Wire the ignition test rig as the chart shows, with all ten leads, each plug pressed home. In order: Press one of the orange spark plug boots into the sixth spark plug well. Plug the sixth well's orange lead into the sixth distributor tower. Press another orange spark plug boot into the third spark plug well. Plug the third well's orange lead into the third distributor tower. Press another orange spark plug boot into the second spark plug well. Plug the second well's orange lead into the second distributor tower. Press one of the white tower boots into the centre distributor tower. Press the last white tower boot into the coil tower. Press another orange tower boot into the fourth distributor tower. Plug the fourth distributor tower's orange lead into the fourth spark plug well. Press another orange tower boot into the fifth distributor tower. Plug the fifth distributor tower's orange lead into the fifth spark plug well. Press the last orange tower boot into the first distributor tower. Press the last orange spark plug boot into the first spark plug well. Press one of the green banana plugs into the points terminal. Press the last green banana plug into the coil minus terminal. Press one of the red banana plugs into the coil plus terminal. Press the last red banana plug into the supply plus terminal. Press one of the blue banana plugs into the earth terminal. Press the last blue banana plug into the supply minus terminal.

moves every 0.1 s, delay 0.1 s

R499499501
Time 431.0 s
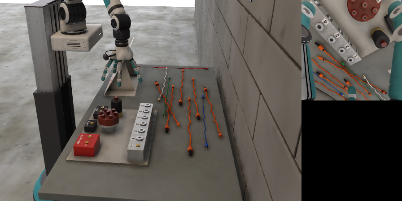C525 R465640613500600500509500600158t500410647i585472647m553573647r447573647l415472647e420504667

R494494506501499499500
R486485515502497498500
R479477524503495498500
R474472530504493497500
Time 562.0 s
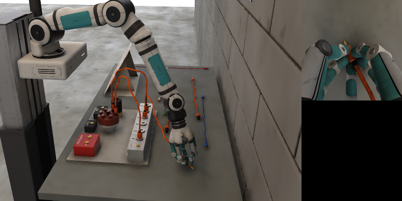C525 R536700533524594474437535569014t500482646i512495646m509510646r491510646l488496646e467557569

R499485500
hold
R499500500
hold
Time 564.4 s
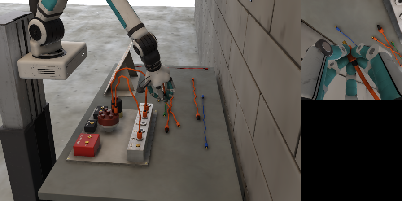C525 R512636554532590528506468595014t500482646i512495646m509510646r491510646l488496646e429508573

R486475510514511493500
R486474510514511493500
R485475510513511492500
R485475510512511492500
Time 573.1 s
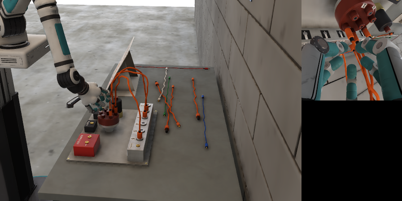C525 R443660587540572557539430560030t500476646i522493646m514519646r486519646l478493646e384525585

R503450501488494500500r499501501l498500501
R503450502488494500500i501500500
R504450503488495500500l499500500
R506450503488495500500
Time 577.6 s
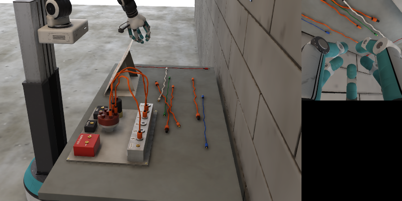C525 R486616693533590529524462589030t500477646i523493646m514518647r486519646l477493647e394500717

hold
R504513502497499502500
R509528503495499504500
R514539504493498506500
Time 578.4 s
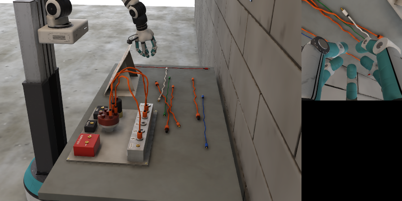C525 R495639695521596516523479595031t500477646i523493646m514518647r486519646l477493647e410509714

R516545505490498507500
R516546505490498506500
R515546506491498506500
R515546505491497506500
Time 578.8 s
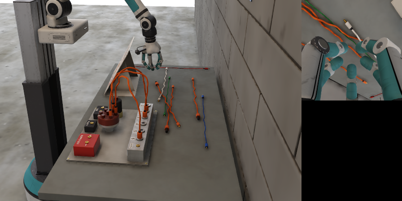C525 R503662697509600502521496598031t500477646i523493646m514518647r486519646l477493647e430525716

R515546505491497506500
R514546505491498506500
R512545504491498506500
R507541502493499504500
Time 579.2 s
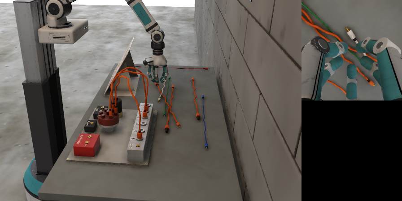C525 R509682699499599489517511598031t500477646i523493646m514518647r486519646l477493647e443543719

R503535501496499502500
R500520500
hold
hold
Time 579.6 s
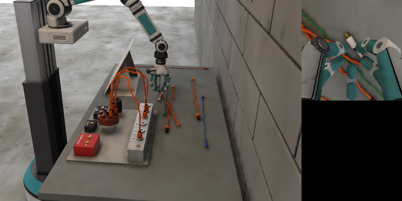C525 R510692699497599485516515598031t500477646i523493646m514518647r486519646l477493647e447552720

hold
R499499500
hold
R499507498500501500500
R499521496499504500500
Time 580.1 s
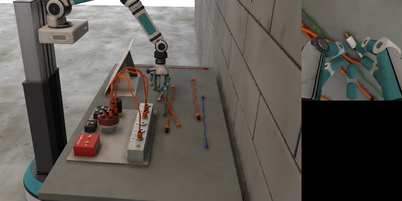C525 R510692699498599485516515598031t500477646i523493646m514518647r486519646l477493647e447552720

R498528495500504500500
R499525496500502500500
R499518497
R498512499
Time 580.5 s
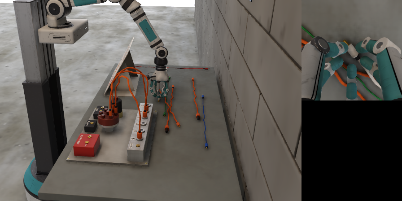C525 R510703698496599485520515597031t500477646i523493646m514518647r486519646l477493647e450562718

R499507499
R499505499
R499504500
hold
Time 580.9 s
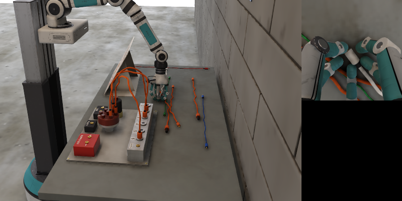C525 R510706697497599485520516597030t500476646i523493646m514518646r486519646l477493647e450564718

Rt500499500i497501500m498498500r501498500l503501500
R498502499499500500500i496501500m497498501r502498501l505501500
R498502499494500501500i495501500m497498501r502498501
R498502502487500503500i495501500m501502501r502498501l505501500
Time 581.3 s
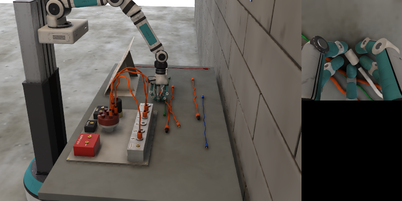C525 R510706697497599483520517596027t500476646i520494647m512516646r488516646l480494647e450564720

R499502504482500504500i495501500r500501500l505502500
R499502504480500504500i495502500r499502501l505502500
R498502504480500504500i495502500l505502500
R499501504480500504500i495502500l505502500
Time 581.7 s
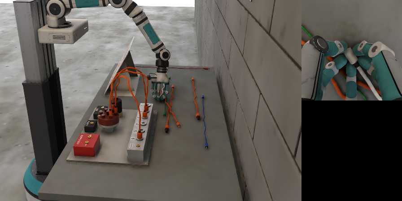C525 R510706698492591459519541589025t500475646i515495647m512514645r489514645l485495647e452570729

R499501504483500504500t500504498i494502496m497499499r503498499l507502496
R499501503487500503500t500514493i480506486m489487491r511487491l520506486
R498501501492500501500t500523487i469510475m482478481r518478480l531510474
Rt500522487i466511472m481476478r520476477l533511471
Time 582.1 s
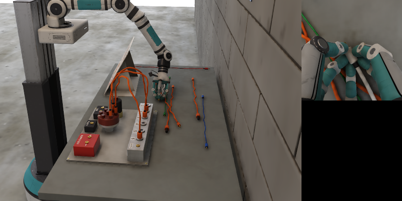C525 R511706700488581442517559579019t500479644i513496647m511512644r489512644l488496647e453576735

Ri467511472r519478478
R498500498499500501500
Ri467511472
hold
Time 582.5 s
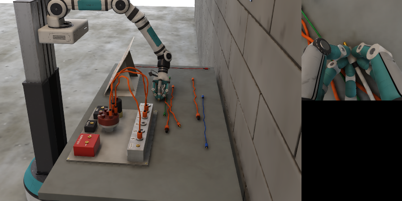C525 R511706700488579440516562577015t500483643i512496646m510511643r490510643l489495646e453577736

hold
R498497498
R498492498
R498486499
R498481499
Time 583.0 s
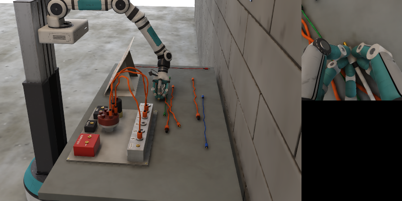C525 R510704700488579439516562577015t500483643i512496646m510511643r490510643l489496646e453576736

R499475499
R499473499
R499482499
hold
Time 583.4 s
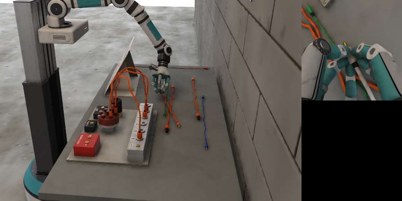C525 R510695700488579439516562577015t500483643i512496646m510511643r490510643l489496646e452567736

R499499499
hold
hold
hold
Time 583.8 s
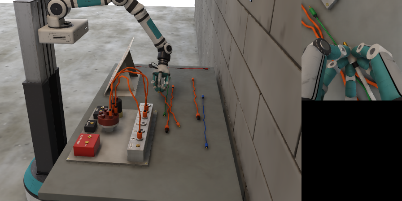C525 R510693700488578439516562577015t500483643i512496646m510511643r490510643l489496646e452566736

hold
hold
R498499499
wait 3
R500483502501500500500t500516490i469510476m483480482r517480482l530511476
R500466505502501499500t500515491i471509478m484482484r516482484l528510478
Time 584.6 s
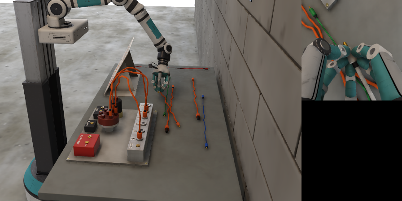C525 R510693700487578439516562577015t500483643i513496646m510511643r490510643l489496646e452564736

R500454510502501498500t500514493i473509480m485483486r515483486l526510480
R500451515503501498500t500513493i474509481m486484487r514484486l525509481
R501449518503502498500t500512493r514485487l525509482
R501449518503502497500i475508482m487485487l524509482
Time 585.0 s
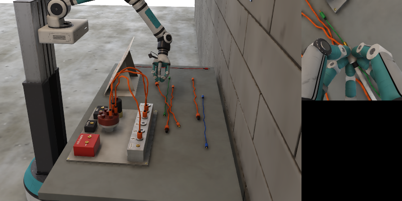C525 R511676704489581442518559579015t500483644i513496646m510511644r490510644l489496646e448551738

R502449518504501497500t500511493
R501449518505501497500i476508483m487485488r513485488l523508483
R501450518505501496500t500511494r513486488
R501450518504501495500
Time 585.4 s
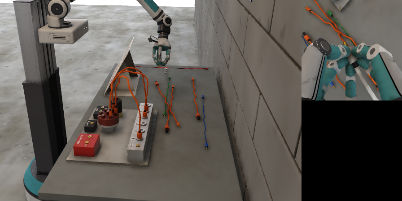C525 R512655713492584447523554581015t500483644i513496646m510511644r490510644l488496646e440535740

R501449519504501495500
R501450519505501495500
R501450518506500495500m488486489l523508484
R501450518506500495500
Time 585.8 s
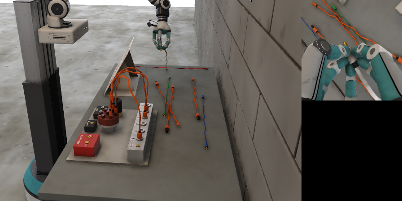C525 R513633721498588452527546584015t500483644i513496646m510511644r490510644l488496646e429521742

R500449518506501494500
R499449517506500494500
R497449516506500493500
R496449514506500493500
